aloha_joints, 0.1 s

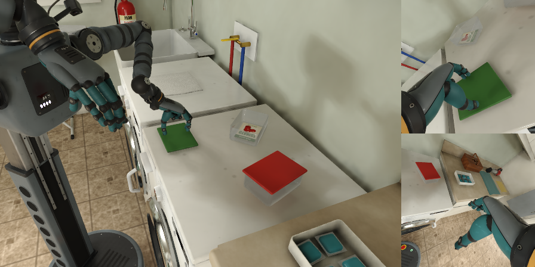R joints 124 43 -76 126 -84 101 -96, 347 -92 354, 0 0 -100, 100 0 0, 96, tips 15 -12 123, 21 106 124, 4 106 125, -13 107 122, -28 104 102. L joints 20 87 -61 144 17 -84 117, 289 318 38, 1 0 -100, -71 -71 -1, 71, tips 15 -4 125, 24 -90 125, 7 -90 125, -10 -41 66, -21 -39 59. Torso joints 768. Camera 724 -445 646, -33 74 -58, 91 41 1
[0.341, 1.526, -1.068, 2.515, 0.298, -1.463, 2.039, 0.74, 0.015, -0.004, 0.125, 0.024, -0.090, 0.125, 0.007, -0.090, 0.125, -0.010, -0.041, 0.066, -0.021, -0.039, 0.059, 2.169, 0.748, -1.329, 2.202, -1.474, 1.761, -1.683, 1.00, 0.015, -0.012, 0.123, 0.021, 0.106, 0.124, 0.004, 0.106, 0.125, -0.013, 0.107, 0.122, -0.028, 0.104, 0.102, 0.768]

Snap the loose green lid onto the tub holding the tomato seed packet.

[0.342, 1.529, -1.067, 2.515, 0.301, -1.460, 2.037, 0.89, 0.014, 0.008, 0.123, 0.023, -0.103, 0.122, 0.006, -0.098, 0.124, -0.010, -0.040, 0.072, -0.021, -0.039, 0.063, 2.170, 0.748, -1.329, 2.202, -1.474, 1.761, -1.683, 1.00, 0.015, -0.012, 0.123, 0.021, 0.106, 0.124, 0.004, 0.106, 0.125, -0.013, 0.107, 0.122, -0.028, 0.104, 0.102, 0.768]
